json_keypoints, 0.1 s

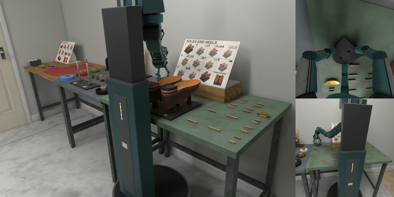R 515 364 25, -5 -14 -99, -35 -92 15, 59, tips 0 -36 151, 34 20 152, -33 19 152. Base. Camera -807 -938 553, 62 70 -35, 73 -68 -6
{"arm": {"points": [521.1, 380.4, 144.1, 528.6, 400.3, 19.6, 500.8, 327.5, 31.2], "thumb": [0.0, -35.7, 151.2], "index": [34.0, 19.6, 151.8], "middle": [-33.1, 19.1, 151.9]}, "base": [0.0, 0.0, 0.000]}

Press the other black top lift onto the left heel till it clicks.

{"arm": {"points": [521.2, 380.6, 144.1, 525.7, 392.9, 20.8, 503.7, 335.1, 30.0], "thumb": [0.0, -29.0, 150.1], "index": [23.0, 12.6, 148.9], "middle": [-22.0, 13.0, 149.1]}, "base": [-0.1, 0.0, 0.000]}
